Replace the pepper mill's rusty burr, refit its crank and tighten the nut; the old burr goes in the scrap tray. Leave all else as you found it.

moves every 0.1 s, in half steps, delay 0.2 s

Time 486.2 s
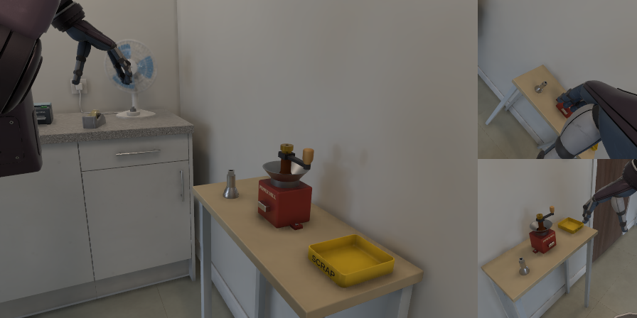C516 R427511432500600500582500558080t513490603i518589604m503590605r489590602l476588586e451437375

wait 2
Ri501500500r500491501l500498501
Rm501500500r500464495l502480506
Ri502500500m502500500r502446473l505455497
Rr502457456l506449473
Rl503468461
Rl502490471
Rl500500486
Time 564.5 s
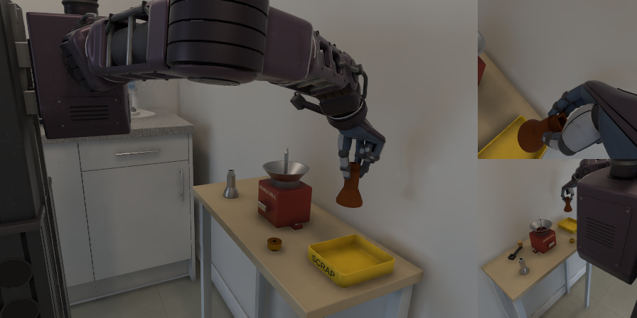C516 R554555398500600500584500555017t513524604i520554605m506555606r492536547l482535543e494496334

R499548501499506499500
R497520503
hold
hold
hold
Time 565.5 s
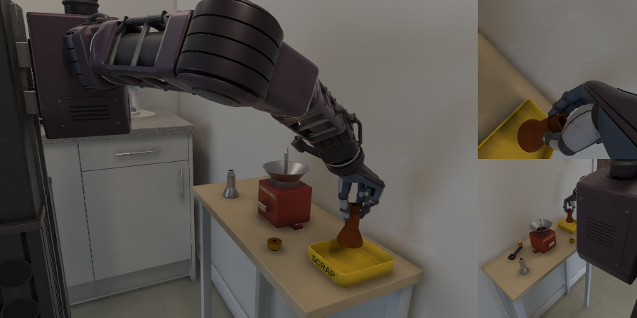C516 R555569396500600500587500549017t513524604i520554605m506555606r492536547l482535543e496499336

R497498503
hold
R497502503
R499518501
R497534500
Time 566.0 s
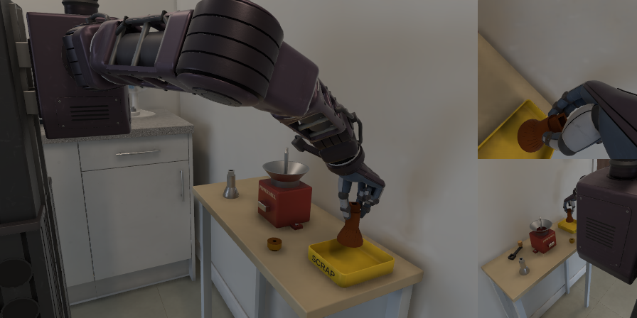C516 R555569396500600500587500549017t513524604i520554605m506555606r492536547l482535543e497499336

R497542500
R499540501
R497532503
R497522503
R497510500
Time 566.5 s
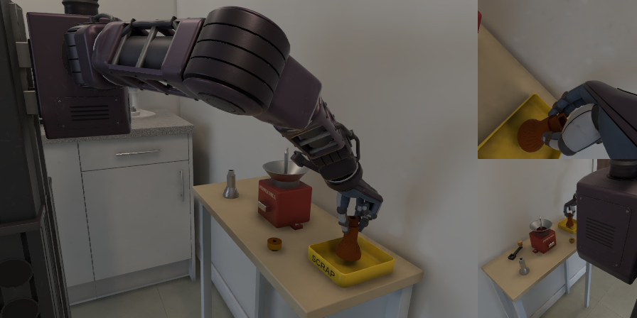C516 R555578396500600500587500549017t513524604i520554605m506555606r492536547l482535543e499502339

R497502500
hold
hold
R499498501t501511497i499496499m499493497
R499498501500498500500t499500500i500499500m500499500
R499498501500496500500t500498500i500502500m500502500
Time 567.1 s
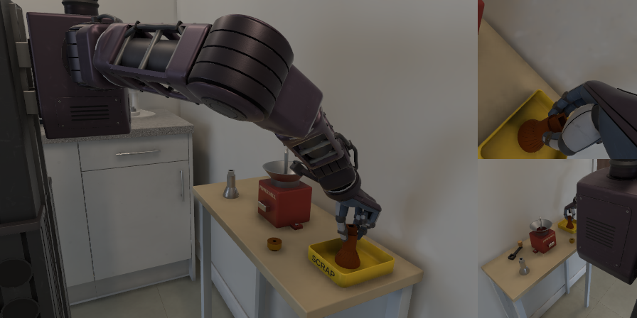C516 R555581396500600500587500549017t513524604i520554605m506555606r492536547l482535543e499503339

R499492501500496500500t500496500i500504500m501504500
R497464500t500490500i500511500m500511499r500500501l500500501
R496430502500498500500t500488499i500511500m500511499r500497503l500498504
R493402507500492500500t500492500i500507500m499507500r500499505l500499503
R489388515500484500500t500497500r500499503l501498503
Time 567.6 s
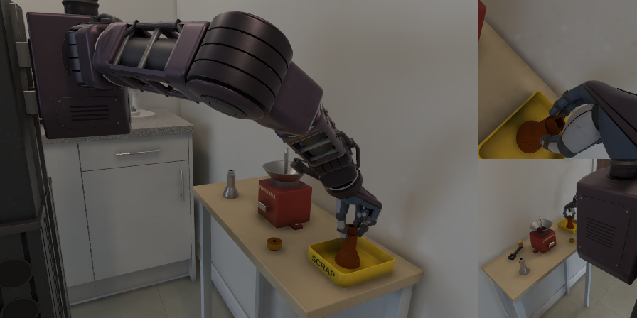C516 R555576396500600500586500551033t513517604i520562605m506562605r492535548l482535543e497501337

R479390529500480500500r500500502l501499504
R466400547500480500500t500501500r500501503
R453420568499480501500r500501503
R445438582499480501500e520468520
R438462593500480500500l500500501
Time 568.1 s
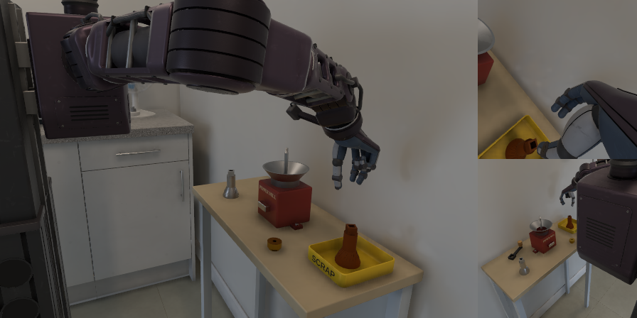C516 R550550403501600500578499563042t513512604i520566605m505567606r492534553l482532549e495495335

R434482597500480500500r500499501
R432494600500482500500
R430498601501480501500
R432500600501480501500e545474570
R432500600501480501500
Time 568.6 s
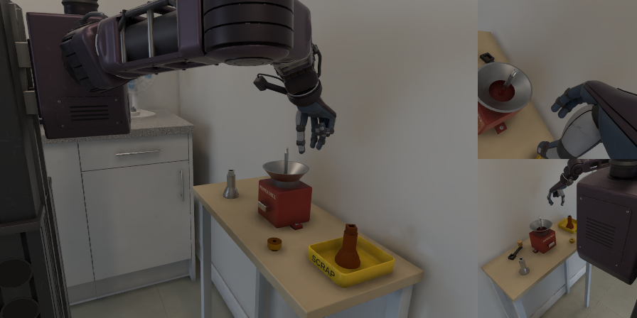C516 R534543427501600500566500575042t513512604i520567605m505567606r492534555l482532550e505489347

R432498600500482500500
R432500600500480500500
R432500600500480500500
R432500600501480501500e527488605
R432506597501480501500e520490607
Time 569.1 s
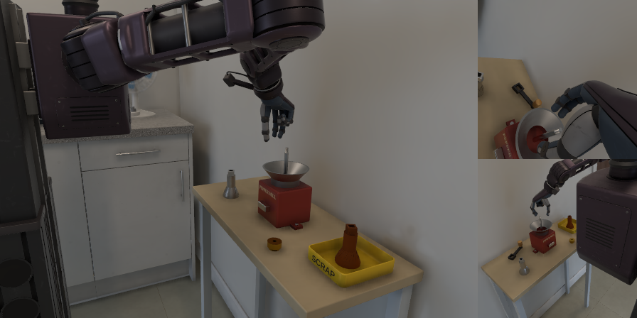C516 R517543453500600500551500586042t513512604i520567605m505567606r492534555l482532550e516484370

R433516596501480499500
R437536588501480499500
R445558579500482500500
R459582560501482501500
R472596540501482501500e503570548
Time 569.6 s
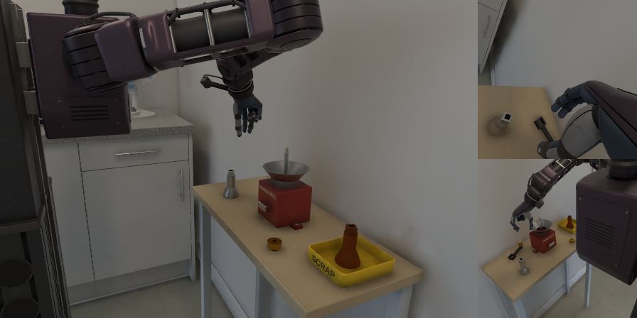C516 R501548477500600500536500593042t513512604i520567605m505567606r492534555l482532550e520487398

R485588519501484499500e501560525
R493570507501490499500
R496538502
R497514500500498500500
hold
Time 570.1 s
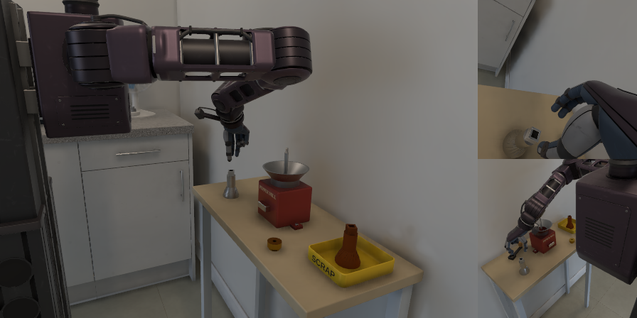C516 R496569484500600500524500597042t513512604i520567605m505567606r492534555l482532550e520501405

hold
R497528497
R496554496
R496562496
R496550499
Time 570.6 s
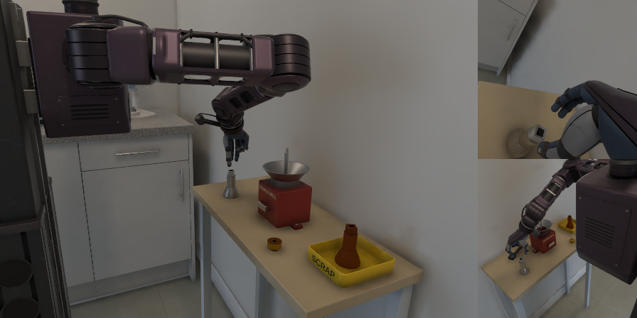C516 R495573484500600500523500597042t513512604i520567605m505567606r492534555l482532550e519506405

R497530500
hold
hold
hold
Rt500505500i500495500m500495499
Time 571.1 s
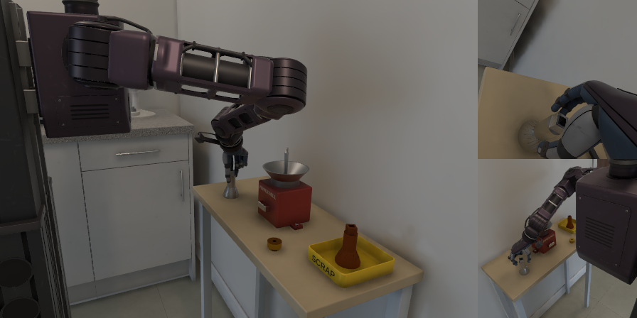C516 R495582484500600500523500597042t513512604i520567605m505567606r492534555l482532550e519512405

hold
Rt500505500i500495500m500495500
Rt500504500i500496500m500496500
Rt500504500i500496500m500496500
Ri500496500m500495500
Rt500504500i500496500m500496500
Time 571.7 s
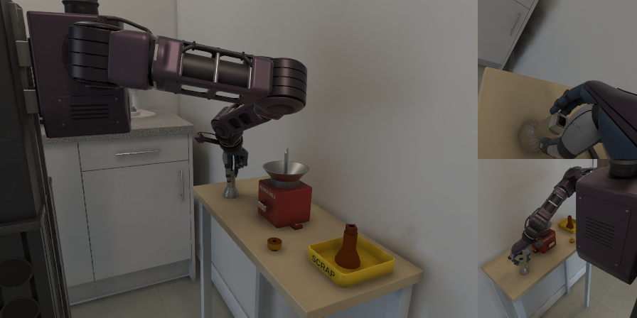C516 R495582484500600500523500597030t513518604i520560605m505560605r492534555l482532550e519511405

Ri500496500m500496500
Rt500504500i500496500m500498500
Rt500504500i500495500m500501500
Rt500503499i499499499m500498499
Rt501511497i499495498m500494498r499500499l500501499
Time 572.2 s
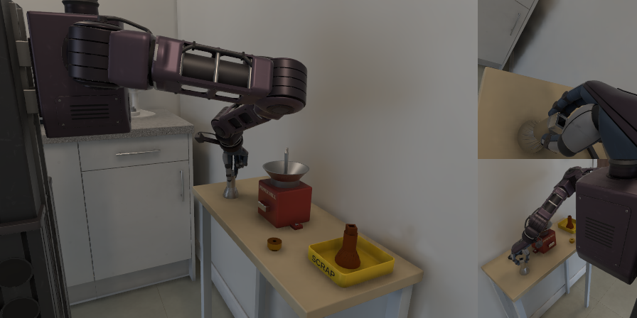C516 R495582484500600500523500597021t513522604i520555605m505556605r492534555l482532550e519511405

Rt502518494i498492497m500490497r500500497l501500498
Ri499491498
R499484501t501518494i499491497l501500498
R499458501500496500500i499491497m499491496r500500498l500500498e506460500
R501426499500490500500t501520494i498490497m499490496r500500498l500500498e507432495
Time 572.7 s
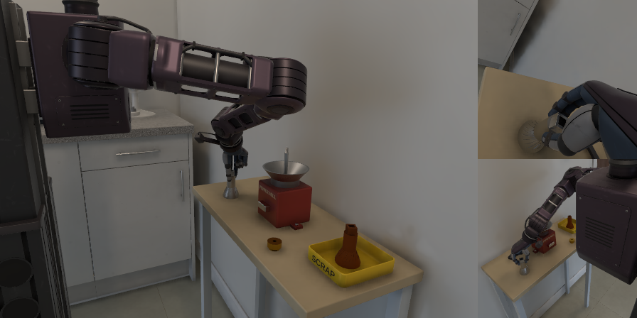C516 R495582483500600500523500597018t513524604i520554605m505555605r492534553l483533548e519511405

R503400494500486500500t502520493r500500498l500500498
R508384488500482500500r500500498l500500498e501390472
R516384482500480500500r499500498e493382466
R527388470499480499500
R538396461499480499500r500501498l500501499
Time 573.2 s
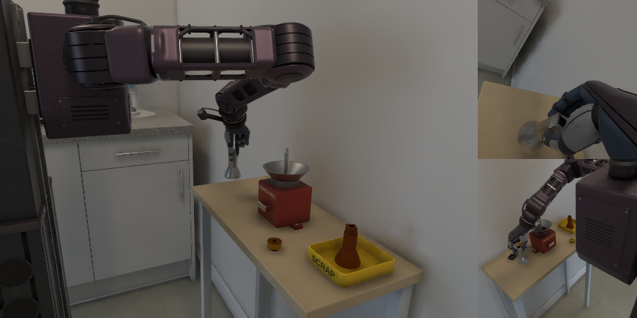C516 R497560482500600500512500599017t513524604i520554605m504555605r492533550l482533545e520488400

R547406451500480500500
R558416442500480500500
R566432433500480500500
R572448425500478500500
R576464421499478501500m500489495r499501499l500501499
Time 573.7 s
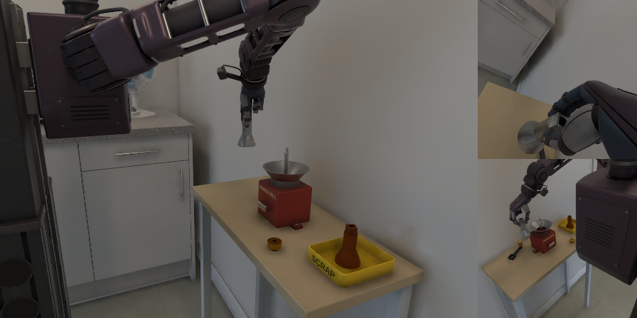C516 R509536470501600500495500600017t513525604i520554605m504555605r492534548l482534544e516474380

R576478421499480501500
R566494433500484500500
R547510451499486499500e496524472
R525516472e498512487
R508510491499496499500
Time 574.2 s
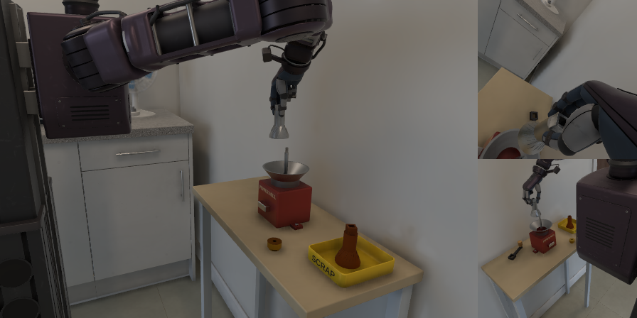C516 R528530451500600501478499598017t513524604i520554605m504555605r491535547l482535543e514484365

hold
R497498500
hold
hold
Rt500519493r500501500
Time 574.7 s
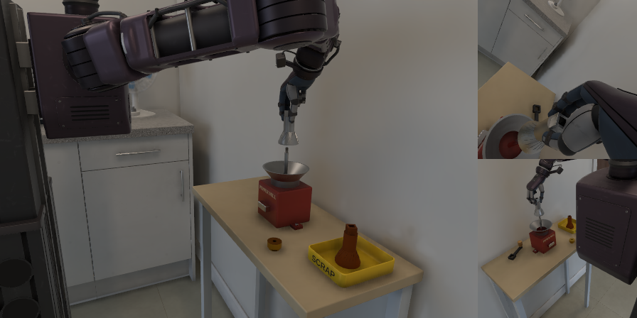C516 R530532448500600500475500597017t513524604i520554605m504555605r491535547l482535543e514485365

hold
R496498502
hold
hold
hold
R493508502
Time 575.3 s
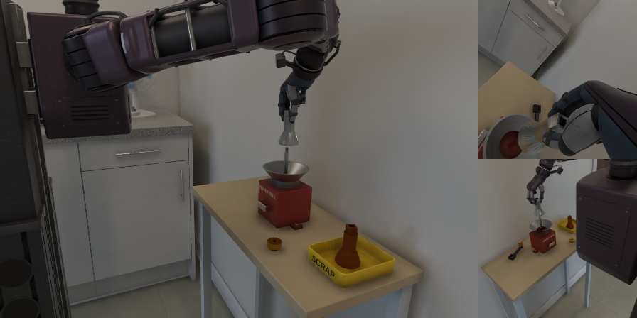C516 R530532448500600500475500597017t512524604i520553605m504555605r491536547l482535543e514485365

R490518505
R493524505
R495526503500502500500
R496538502500508500500
R497548500500512500500
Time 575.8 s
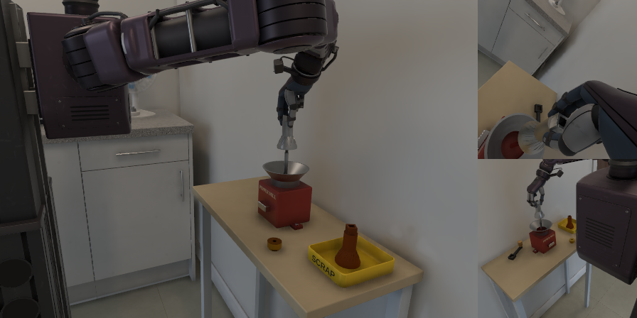C516 R529536449500600500476500597017t512524604i520553605m504555605r491536547l482535543e515487365

R497556500500516500500e501514499
R499556501500516500500e501512499
R499556501500516500500e501514499
R499552501500514500500t503520493e503516503
R497544503500510500500
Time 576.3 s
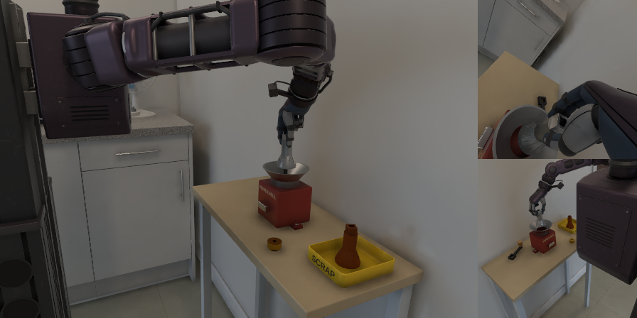C516 R529548448500600500486500599017t511524604i520553605m504554605r491536547l482535543e515490365

R497530503
R497516503
hold
hold
R499502501499498499500t501511497i499496498m500495498
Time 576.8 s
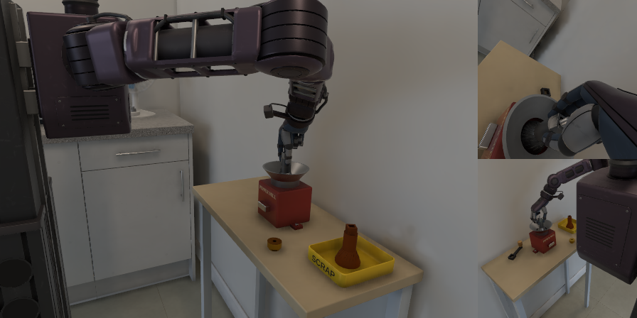C516 R529558448500600500493500600017t512524604i520552605m504554604r491536547l482535543e516493365

Rt500501500i500500501m500499500
R499502501500496500500t500498500i500502500m500502500
R499496501500496500500t500496500i500504500m500504500
R497466500t500491500i500512500m500511500r500500501l500500501
R497434506t500488499i500513500m500512500r500499504l500499503
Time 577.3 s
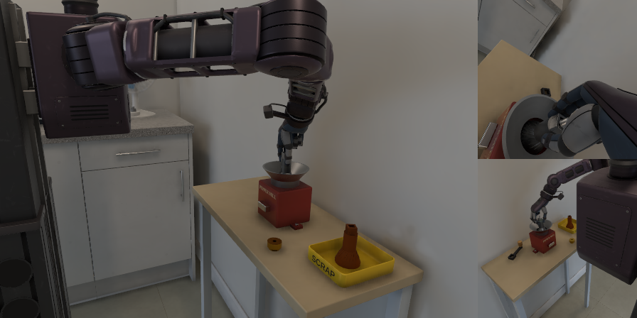C516 R529558449500600500491500600021t512521604i520554605m504555605r491536547l482535543e516494365

R494420524500512500500t500492500m501509500r500499503e498456511
R493428550500524500500i500504500r500499505l501499504e502442534
R489460581500534500500r500500503l500500503
R490494604500538500500t500501500r500501503
R490520612500540500500r500500502l500500501
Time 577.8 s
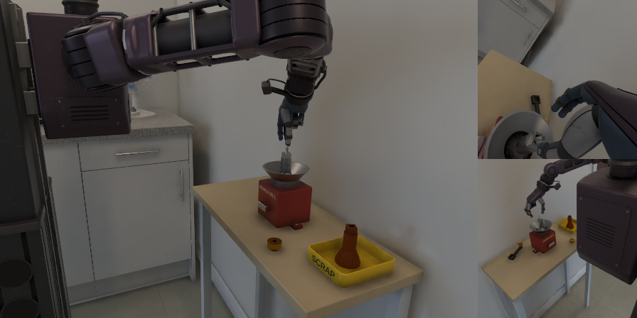C516 R529543455500600500502500600044t512510604i520567605m505568605r492535552l482533547e516483372

R490536610500540500500l500500501
R488554600501540499500
R489570587501542499500r500499501
R491586573501542499500l501500501
R493598556501540499500
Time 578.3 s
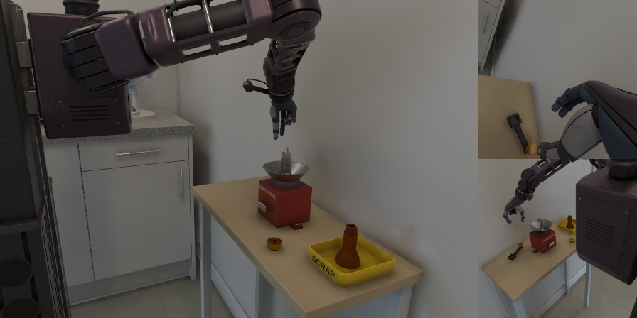C516 R527551482500600499536501593044t512511604i520567605m505568605r492535554l481534549e518482401

R495606539501540499500e496590564
R497606524501538499500l500499500
R496590513501530499500e493594523
R496568504500522500500
R499540499500512500500
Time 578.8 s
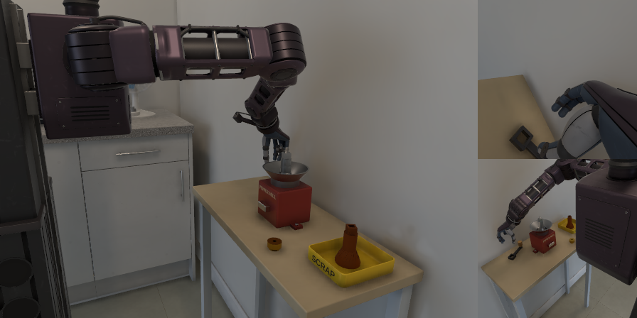C516 R526576493500600500565500576044t512511604i520567605m505568605r492534555l482533550e517504415

hold
R497502500
hold
hold
R496524499
R497550497500498500500
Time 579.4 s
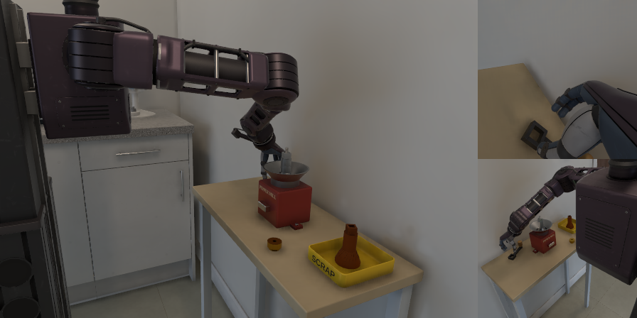C516 R526583493500600500570500571044t512511604i520567605m505568605r492534555l482533550e517509416

R497558497
R497546500
R497526500
R497508500
hold
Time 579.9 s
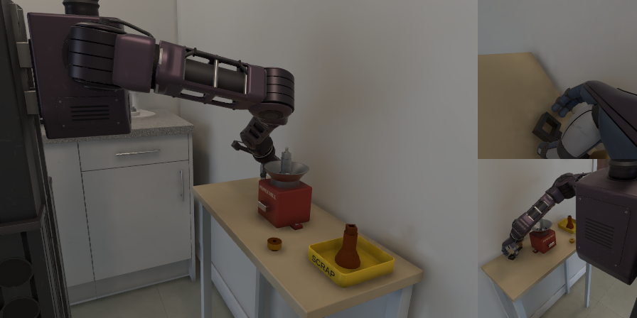C516 R526594493500600500570500572044t512511604i520567605m505568605r492534555l482533550e515517417

hold
hold
hold
R500498500
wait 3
Rt500505500i500495500m500496500
hold
Rt500505500i500495500m500496500
Rt500504500i500495500m500496500
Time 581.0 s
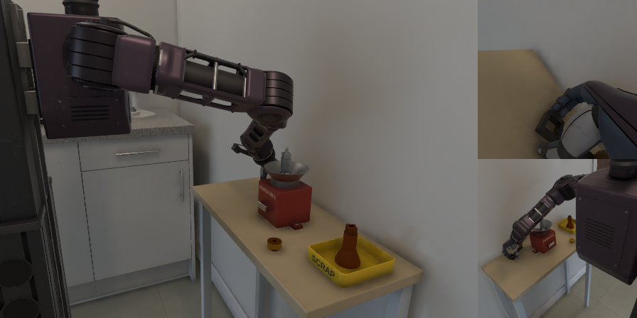C516 R526594493500600500570500572042t512512604i520566605m505567605r492534555l482533550e515517416

Rt500504500i500495500m500496500
Ri500495500m500496500
Rt500503500i500495500m500496500
Rt500499500i499500500m500496501
Ri500501500m500496501
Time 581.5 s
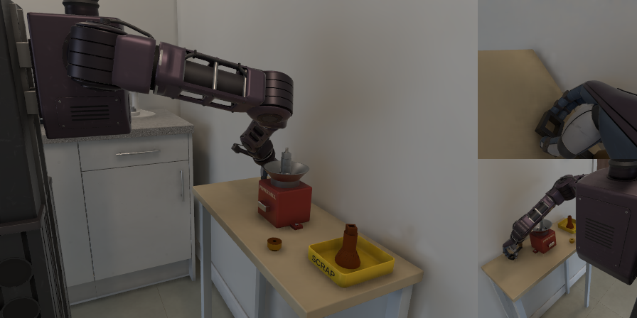C516 R526594493500600500570500572028t512518604i520558606m505560605r492534555l482533550e515517416

Rt501506499i500496499m500499499
Rt502521495i499489497m500493497r500500498l501501499
Rt503532489i498483495m499487494l501500498
R497486500t504534486i498482494m499485493r500500497e503484503
R497462500499502499500t504534486i498481493m499484493l500500498
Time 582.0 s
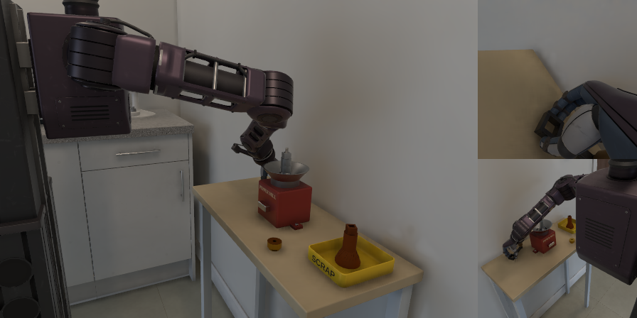C516 R526594493500600500570500572025t513519604i520557605m505558605r492534554l482533549e515517416

R499432499499506499500r500500498l500500498
R498406496497510497500r500500498
R497390489497514497500r500500498l501501498e512426487
R499386480496516496500
R500388470496516496500t504534485r500500498l500500498e506416478
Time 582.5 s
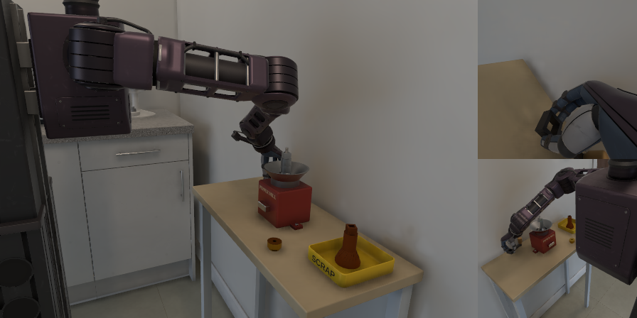C516 R526579492501600499573500568024t512520604i521556605m505557605r492534551l482533546e517505414

R502390459494516497500
R503398443494516497500
R505408429494516497500r500501499l500501499e501432439
R505424413494516497500e494422432
R507438402494516497500e487424424
